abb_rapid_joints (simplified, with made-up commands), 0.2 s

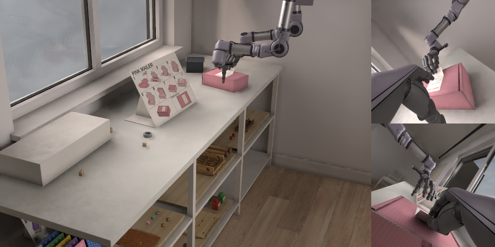R joints -12 -1 92 79 -63 -92, 360 -32 879, 25 59 -77, 36 68 64, 0, tips 16 43 123, 21 54 125, 5 55 125, -11 54 121, -29 50 110. L joints -1 6 93 64 -88 -84, 367 126 889, 0 -36 -93, -8 93 -36, 96, tips 15 13 123, 26 -104 125, 5 -106 125, -16 -106 122, -40 -102 103. Torso joints 706. Base. Camera -36 2840 1793, 21 -89 -41, -97 -23 1
T_ROB_R: MoveAbsJ [-11.9,-1.4,91.6,79.2,-63.2,-92.4], v10, fine, tool0;
T_ROB_R: g_MoveTo 0.0;
T_ROB_R: Set_thumb [15.8,42.6,123.1];
T_ROB_R: Set_index [21.1,54.2,124.9];
T_ROB_R: Set_middle [5.0,55.4,125.0];
T_ROB_R: Set_ring [-11.4,53.8,121.2];
T_ROB_R: Set_little [-28.8,50.4,109.7];
T_ROB_L: MoveAbsJ [-1.4,6.1,93.3,63.9,-87.9,-84.2], v10, fine, tool0;
T_ROB_L: g_MoveTo 96.0;
T_ROB_L: Set_thumb [15.0,12.7,122.6];
T_ROB_L: Set_index [25.8,-103.9,124.9];
T_ROB_L: Set_middle [5.0,-106.3,125.3];
T_ROB_L: Set_ring [-16.1,-106.5,121.7];
T_ROB_L: Set_little [-39.8,-102.2,102.9];
Set_torso [706.2];
Set_base [0.0,0.0,0.0];

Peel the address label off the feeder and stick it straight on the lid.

T_ROB_R: MoveAbsJ [-11.8,-1.6,91.6,78.8,-63.3,-92.4], v10, fine, tool0;
T_ROB_R: g_MoveTo 0.4;
T_ROB_R: Set_thumb [16.6,48.2,121.3];
T_ROB_R: Set_index [21.1,50.5,124.3];
T_ROB_R: Set_middle [5.0,53.8,124.6];
T_ROB_R: Set_ring [-11.5,53.1,120.9];
T_ROB_R: Set_little [-29.0,50.3,109.7];
T_ROB_L: MoveAbsJ [-1.5,6.0,93.5,63.8,-87.9,-84.2], v10, fine, tool0;
T_ROB_L: g_MoveTo 95.8;
T_ROB_L: Set_thumb [15.1,12.0,123.3];
T_ROB_L: Set_index [25.7,-105.6,124.1];
T_ROB_L: Set_middle [5.0,-105.6,125.0];
T_ROB_L: Set_ring [-15.9,-105.6,121.8];
T_ROB_L: Set_little [-39.7,-102.6,103.5];
